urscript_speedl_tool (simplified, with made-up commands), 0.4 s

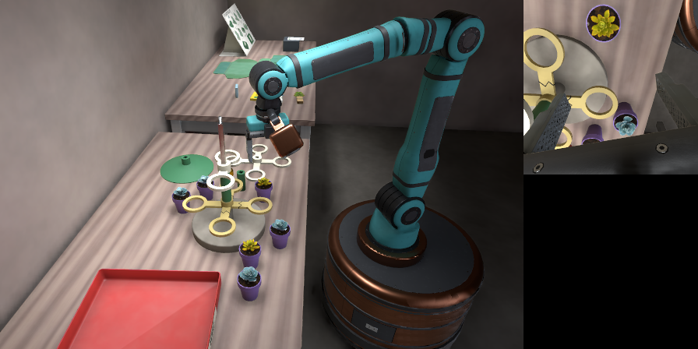R 10 543 908, -1 100 0, 98 1 22, 91. Base. Camera 747, -1 56 83, 100 1 0

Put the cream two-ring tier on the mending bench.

speedl(in_tool([-0.181, -0.069, -0.108, 0.00, 0.00, 0.27]), a=5)
rq_move(43)
set_base([0.000, 0.000, 0.000])
